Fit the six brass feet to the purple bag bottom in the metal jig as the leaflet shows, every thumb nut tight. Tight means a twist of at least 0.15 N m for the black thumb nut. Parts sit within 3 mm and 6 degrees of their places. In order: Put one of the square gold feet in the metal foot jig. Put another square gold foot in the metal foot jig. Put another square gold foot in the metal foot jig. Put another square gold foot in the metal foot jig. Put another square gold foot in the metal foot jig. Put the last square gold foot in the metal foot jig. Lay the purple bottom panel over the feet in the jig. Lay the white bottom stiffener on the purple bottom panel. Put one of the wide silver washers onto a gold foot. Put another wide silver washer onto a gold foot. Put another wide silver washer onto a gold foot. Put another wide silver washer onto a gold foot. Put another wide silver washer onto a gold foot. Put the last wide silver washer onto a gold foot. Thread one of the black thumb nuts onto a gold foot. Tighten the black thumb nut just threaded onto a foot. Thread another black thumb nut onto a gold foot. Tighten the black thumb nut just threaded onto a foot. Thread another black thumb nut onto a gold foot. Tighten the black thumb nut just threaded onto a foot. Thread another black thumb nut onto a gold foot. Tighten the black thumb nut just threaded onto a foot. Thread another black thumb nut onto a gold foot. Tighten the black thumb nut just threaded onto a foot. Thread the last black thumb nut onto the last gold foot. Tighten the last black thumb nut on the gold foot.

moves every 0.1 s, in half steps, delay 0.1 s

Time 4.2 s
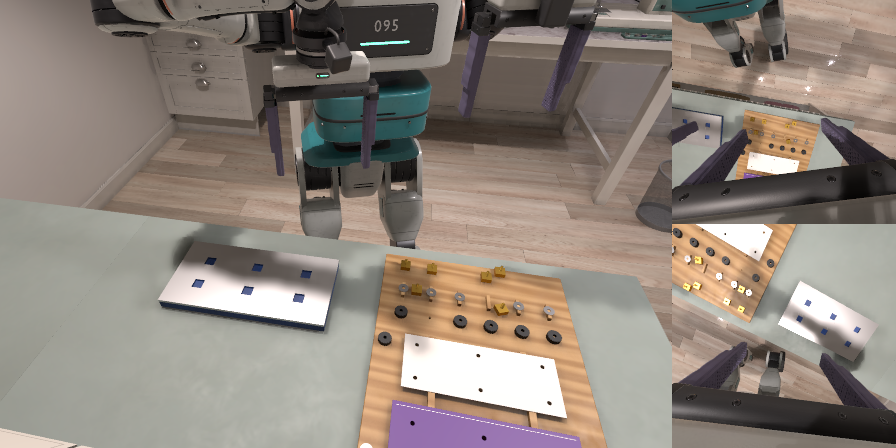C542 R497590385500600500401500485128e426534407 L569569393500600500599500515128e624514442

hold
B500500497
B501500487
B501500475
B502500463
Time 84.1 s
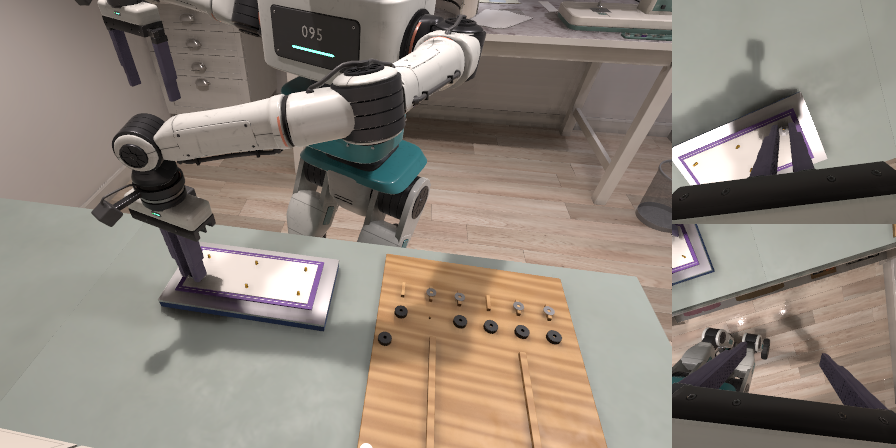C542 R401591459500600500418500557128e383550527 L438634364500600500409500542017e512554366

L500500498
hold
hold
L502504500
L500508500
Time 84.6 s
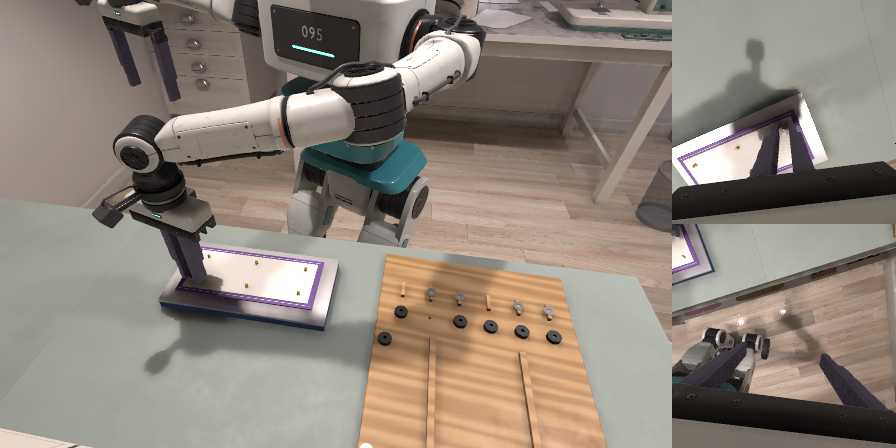C542 R401591460500600500418500557128e383550527 L438634364500600500409500542017e512554366

L500510498
L500508498
L500508500
L500508500
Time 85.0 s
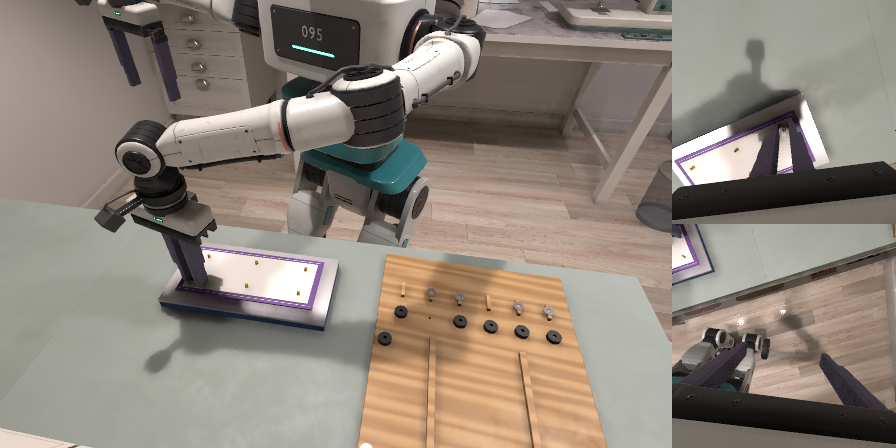C542 R401591460500600500418500557128e383550527 L438636364500600500409500542017e512555366

hold
L500502500
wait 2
L500500500500500500511
hold
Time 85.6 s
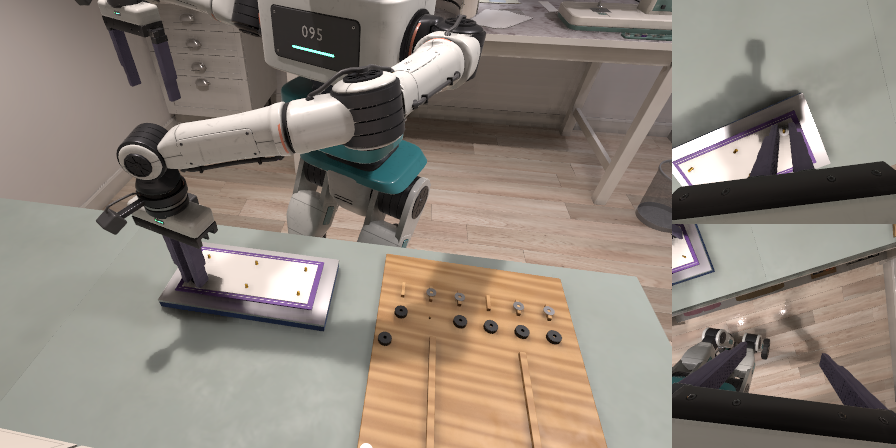C542 R401591460500600500418500557128e383550527 L438637364500600500409500542017e512555365

hold
hold
L500492500
L500478500
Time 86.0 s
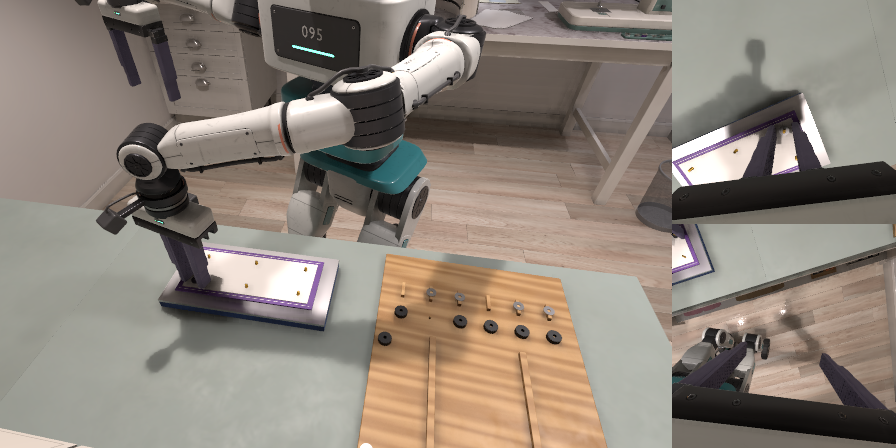C542 R401591460500600500418500557128e383550527 L438637364500600500409500542028e512555365

L518466500
L549462498
L575468496e573464467
L591482496
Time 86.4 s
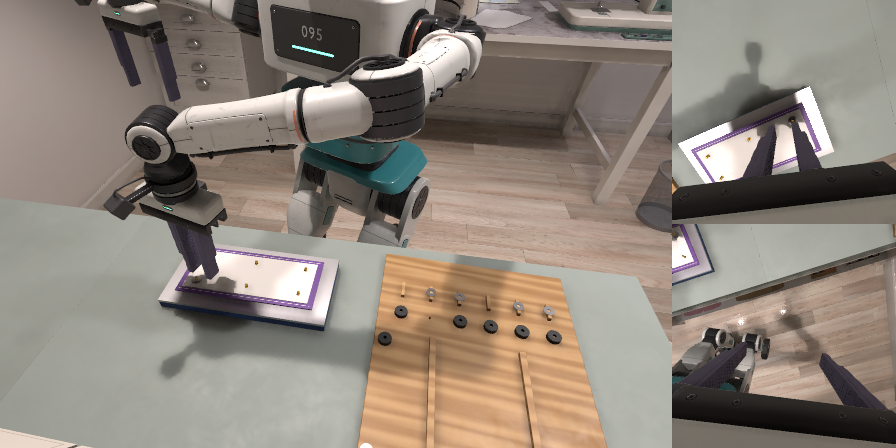C542 R401591460500600500418500557128e383550527 L445630364500600499409500542028e517551363

L601494497
L603500497
L603502497
L603502497
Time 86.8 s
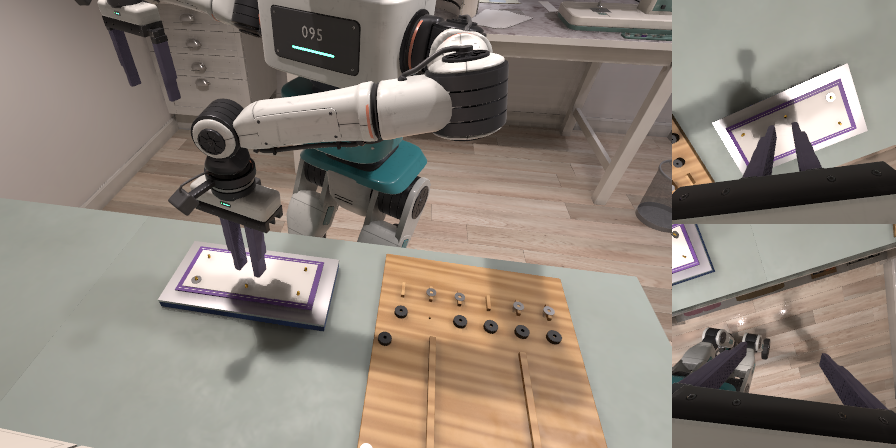C542 R401591460500600500418500557128e383550527 L467628363499600499409499542028e538546356

L603500497
L603500495
L603500495
L603500495e598498519
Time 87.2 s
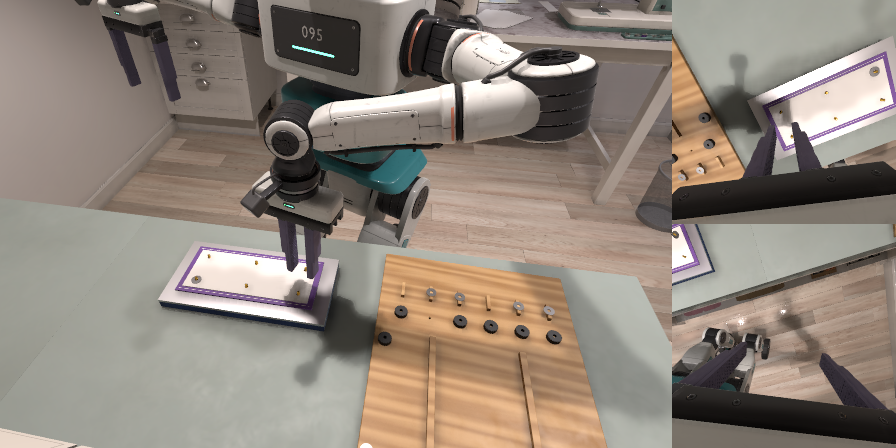C542 R401591460500600500418500557128e383550527 L493628362499600499409499542028e567547355

L601502497e600504525
L601500497
L603500495
L601500497
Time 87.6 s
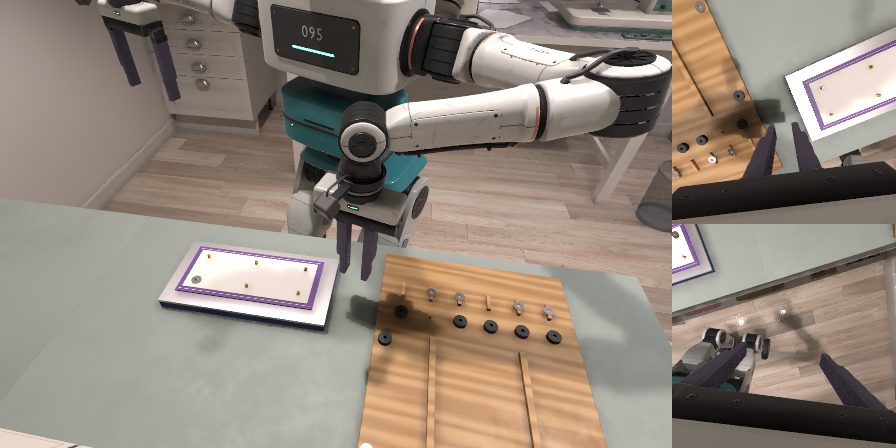C542 R401591460500600500418500557128e383550527 L516628361499600500409499542028e591550363

L601502497
L601502495
L591506496
L575514498
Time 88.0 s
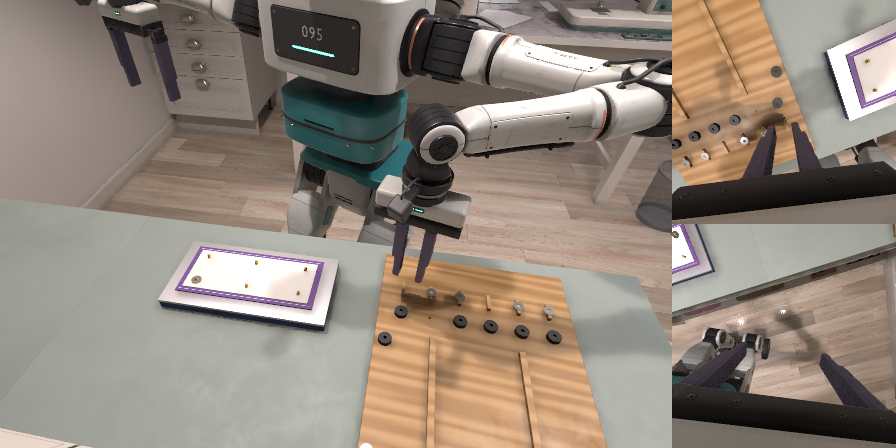C542 R401591460500600500418500557128e383550527 L538629360499600500409499542028e611557378

L551522499
L524524499
L508520499
hold
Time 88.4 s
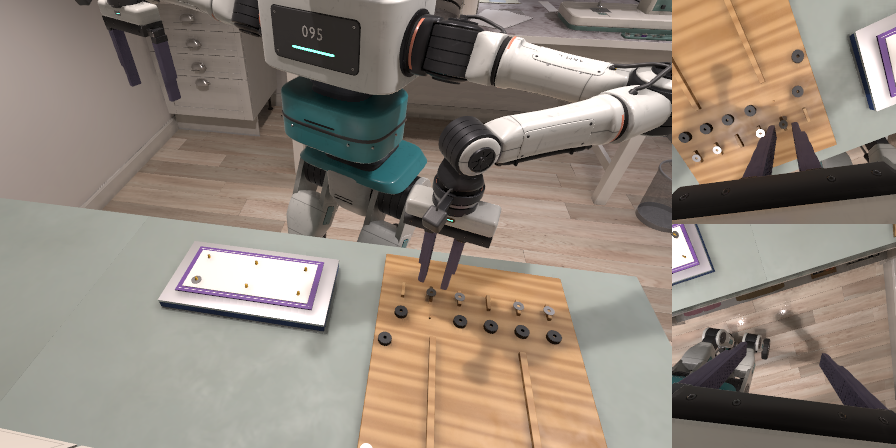C542 R401591460500600500418500557128e383550527 L545633360500600500409500542028e616560383

hold
hold
L498510498
L500520498
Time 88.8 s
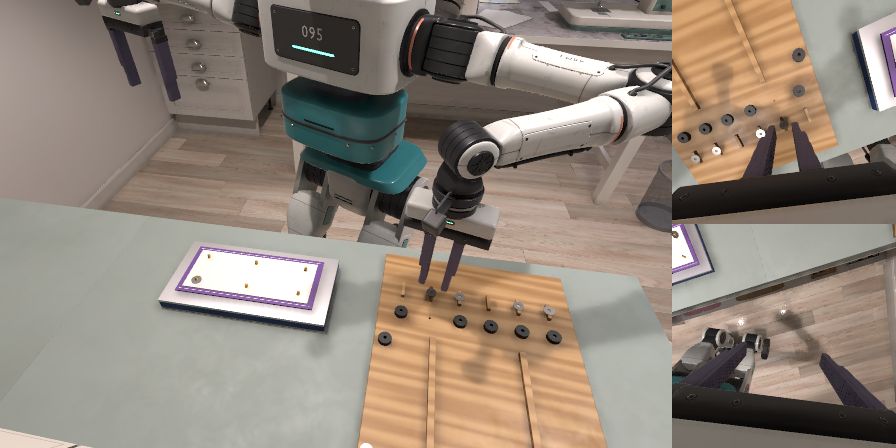C542 R401591460500600500418500557128e383550527 L545634360500600500409500542028e616560383

L500526500
L500526500
L500520500
L500512500
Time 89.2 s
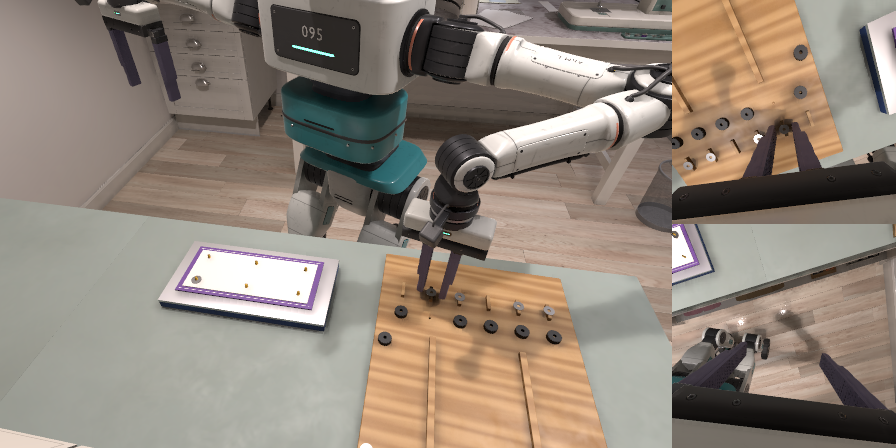C542 R401591460500600500418500557128e383550527 L545640360500600500409500542028e615560382

L500506500
hold
L500500500
L500500500500500500484
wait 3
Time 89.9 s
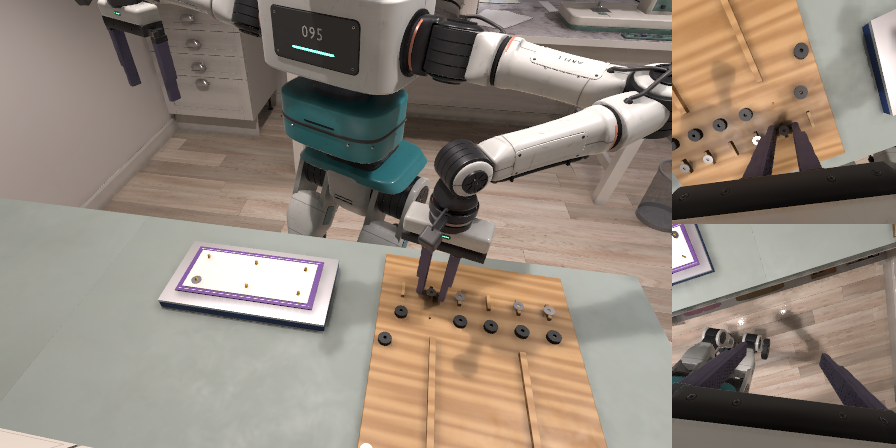C542 R401591460500600500418500557128e383550527 L545641360500600500409500542028e615560382

hold
hold
L500496500
L500482500500500500494
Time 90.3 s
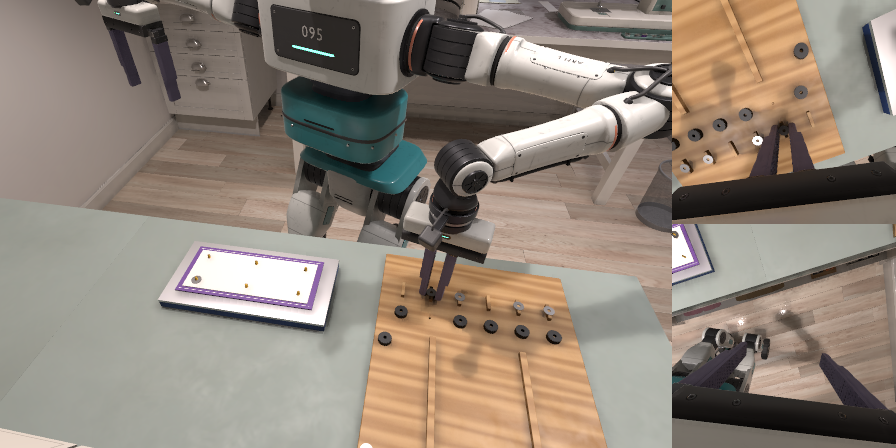C542 R401591460500600500418500557128e383550527 L545641360500600500409500542017e615560382

L496468499
L475452503
L451444508
L423460514e443464440
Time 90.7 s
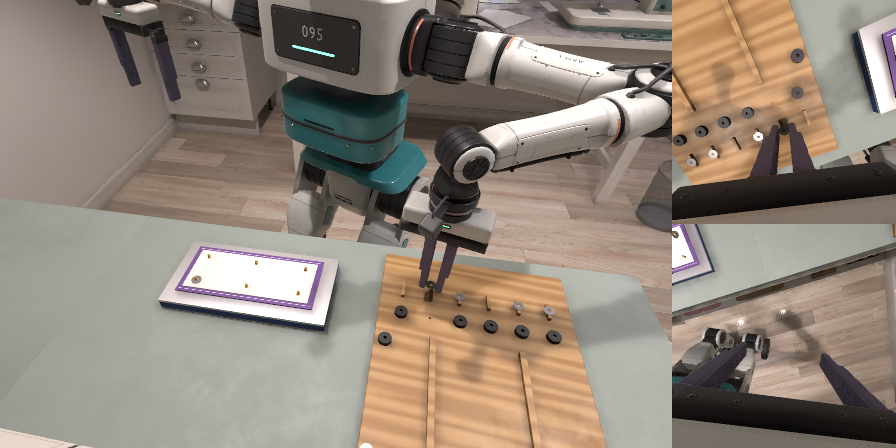C542 R401590460500600500418500557128e383550527 L541632360500600499409500542017e612558379

L405482518e419454427
L397494517e403460427
L397500517e397470436
L397502519e394472448
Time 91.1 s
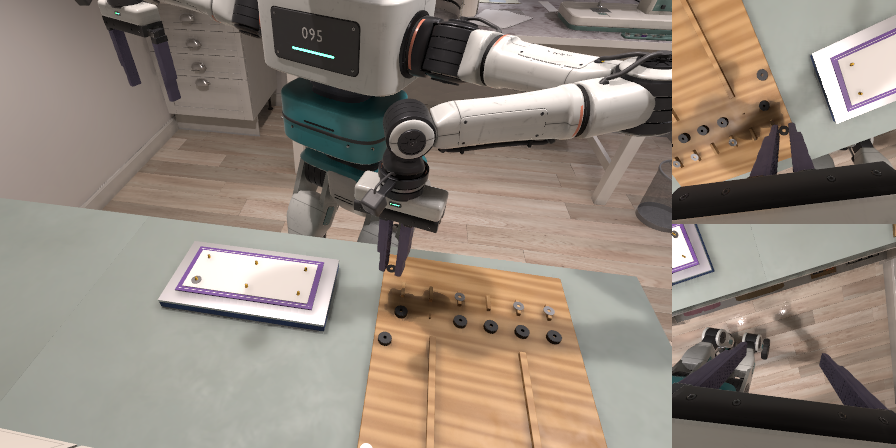C542 R401590460500600500418500557128e383550527 L523628363501600499409501542017e597551366

L395500518e390474459
L395500518
L395500516
L397502517
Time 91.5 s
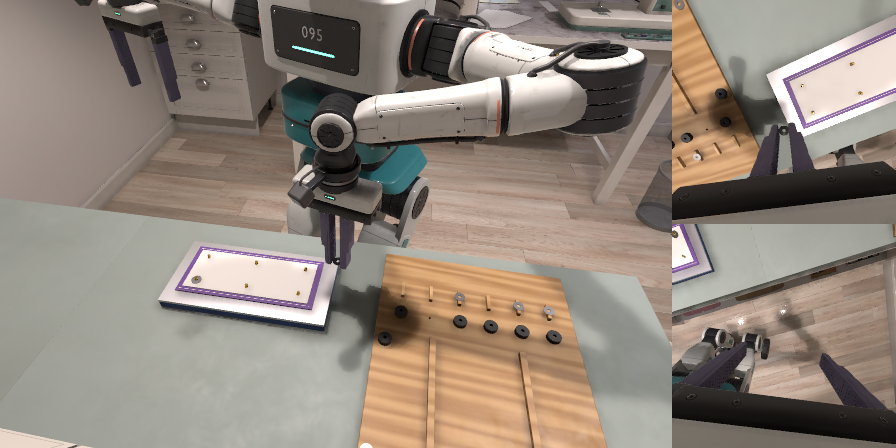C542 R401591460500600500418500557128e383550527 L497628368501600500409501542017e565545355

L397500517
L397500517
L395500516
L395500516
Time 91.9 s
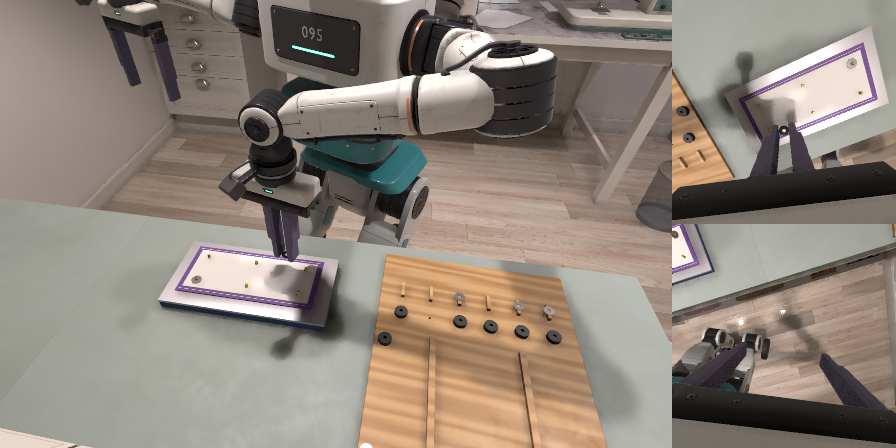C542 R401591460500600500418500557128e383550527 L473628372501600500409501542017e541545355

L397500517
L399504517e407504530
L403506515
L424514512
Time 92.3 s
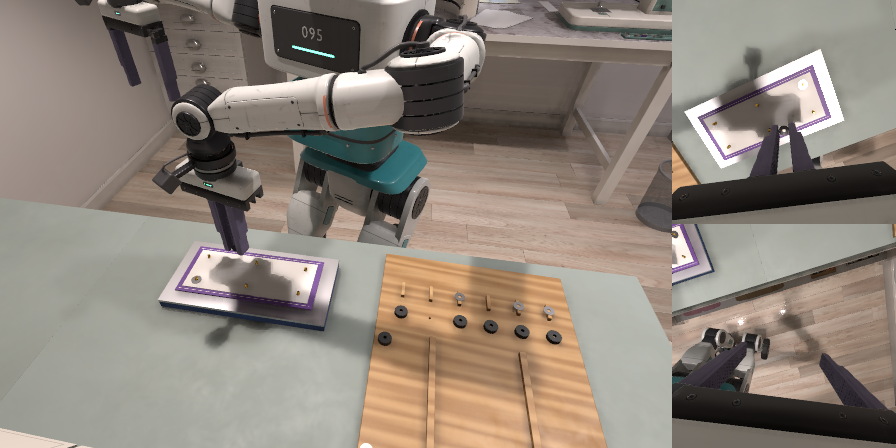C542 R401591460500600500418500557128e383550527 L451629377501600500409501542017e519547362

L447520505
L472524500
L492522499
L500514498
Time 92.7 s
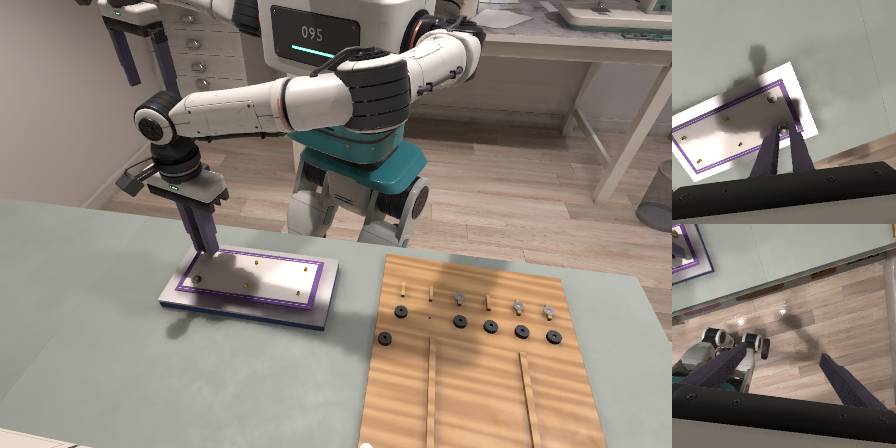C542 R401591460500600500418500557128e383550527 L441633378500600500409500542017e513551365

hold
hold
L500500500
hold
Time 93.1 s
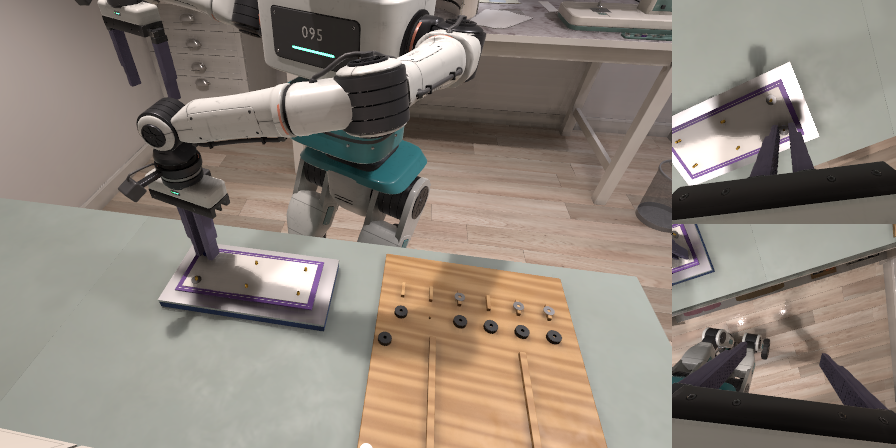C542 R401591460500600500418500557128e383550527 L441634378500600500409500542016e513551365

L500504500
L500508500
L500508500
L500508500
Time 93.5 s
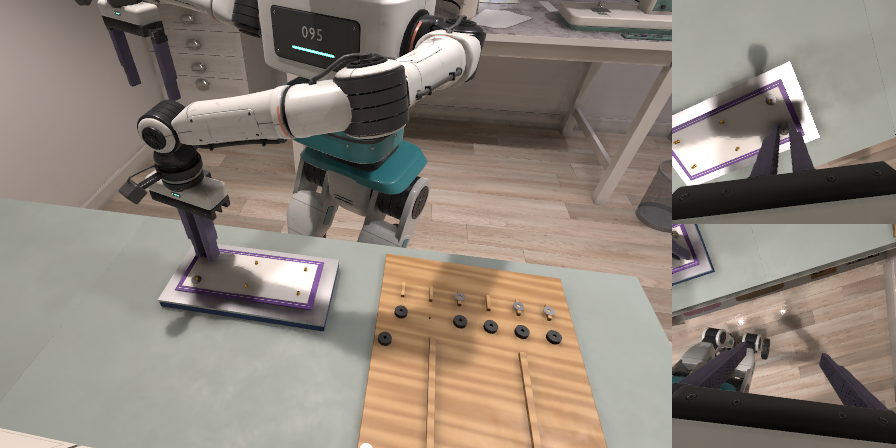C542 R401591460500600500418500557128e383550527 L441636378500600500409500542016e513552365

L500508500
L500508500
hold
hold
